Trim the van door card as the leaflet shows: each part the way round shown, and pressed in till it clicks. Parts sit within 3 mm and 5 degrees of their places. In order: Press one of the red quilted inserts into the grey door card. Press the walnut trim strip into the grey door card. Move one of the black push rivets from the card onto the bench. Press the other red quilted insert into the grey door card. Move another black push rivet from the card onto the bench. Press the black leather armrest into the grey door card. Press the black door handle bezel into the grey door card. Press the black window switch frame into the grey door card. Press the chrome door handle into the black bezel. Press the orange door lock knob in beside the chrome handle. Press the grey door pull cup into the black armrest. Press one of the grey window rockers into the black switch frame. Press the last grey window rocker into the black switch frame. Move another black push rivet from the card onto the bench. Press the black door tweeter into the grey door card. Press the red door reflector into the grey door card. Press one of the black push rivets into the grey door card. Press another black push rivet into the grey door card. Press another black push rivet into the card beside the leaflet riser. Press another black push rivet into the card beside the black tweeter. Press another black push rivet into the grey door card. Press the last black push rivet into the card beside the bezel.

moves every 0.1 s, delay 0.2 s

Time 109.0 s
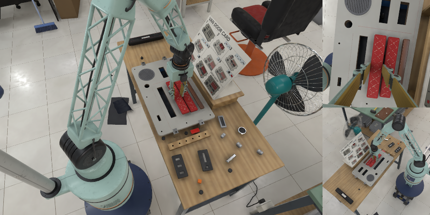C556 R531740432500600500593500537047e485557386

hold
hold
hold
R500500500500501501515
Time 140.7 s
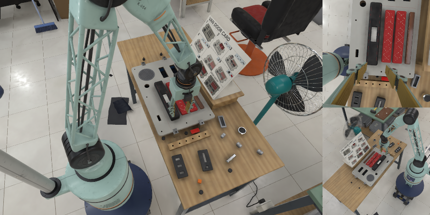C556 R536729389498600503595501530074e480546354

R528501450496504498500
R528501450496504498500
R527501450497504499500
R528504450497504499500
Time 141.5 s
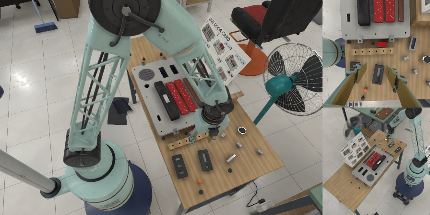C556 R560731347498600503598501520074e496551335

R508526486
R502519495
R500510500498500499500
hold
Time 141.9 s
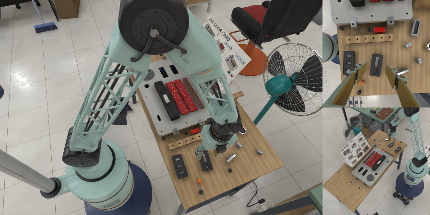C556 R566741338499600502598501518074e506556333

hold
R499510498499501499500
R500520497
R501522498
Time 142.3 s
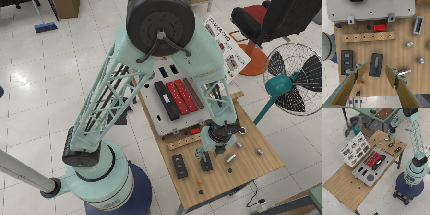C556 R566743338500600500598500518074e508557334

R500517499
R500512500
R500508500
R500504500
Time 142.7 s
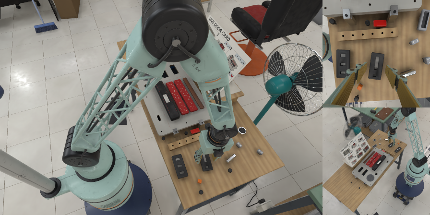C556 R566752337500600500599500517074e515561334

hold
R500501500
R499500500500500500466
hold
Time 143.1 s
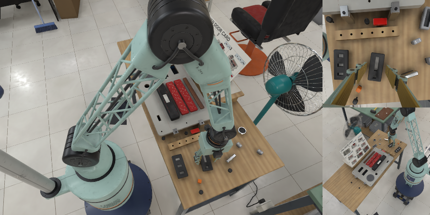C556 R566753337500600500599500517074e516562334

R500500500
hold
hold
hold
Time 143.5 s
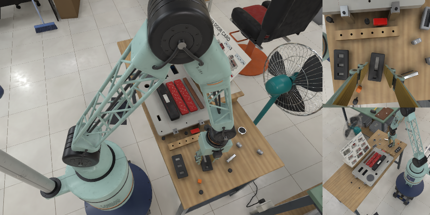C556 R565754337500600500599500517053e516562334

hold
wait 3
R500486501
R499472505
R495463516
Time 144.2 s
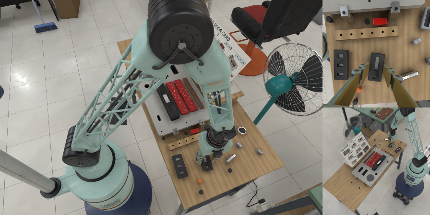C556 R566752337500600500599500517053e514561334

R494465530
R490471542500499501500
R489481549501498501500
R488491553501498501500
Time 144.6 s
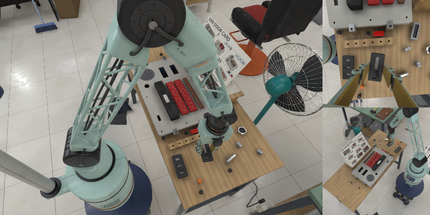C556 R563737349501600498598499517053e499552340

R488495554502498501500
R488498555503497501500
R487500555
R487501555503498501500
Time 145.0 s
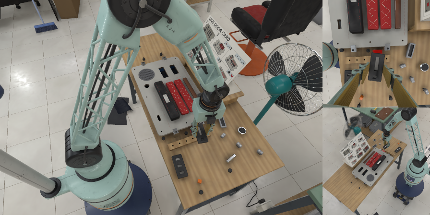C556 R557733372501600497598499521053e494551352

R487501554503497501500
R488500555503497501500
R487501555
R487501555503498501500
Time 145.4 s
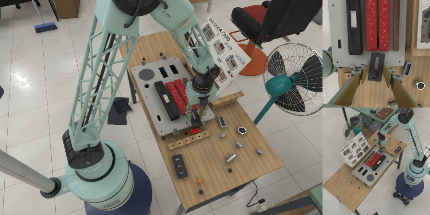C556 R552733395501600498597499524053e491553364

R487501555503497501500
R488501554502497501500
R488501555502497501500
R487501555503497501500
